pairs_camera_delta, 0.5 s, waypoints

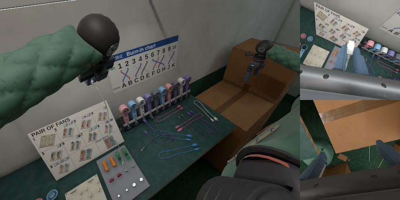R 716 -168 1040, 6 75 66, 82 -41 40, 110. L -200 -68 496, -43 34 84, 66 -51 55, 15. Base. Camera 842, -5 -75 -66

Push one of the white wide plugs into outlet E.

R: position x=+0 y=+0 z=+0 rotation rx=+0.0 ry=+0.0 rz=+0.0 | L: position x=+159 y=+0 z=+51 rotation rx=-16.0 ry=+23.9 rz=+1.4 grip=-15 | base forward=+0 left=+0 turn_left=+0.0
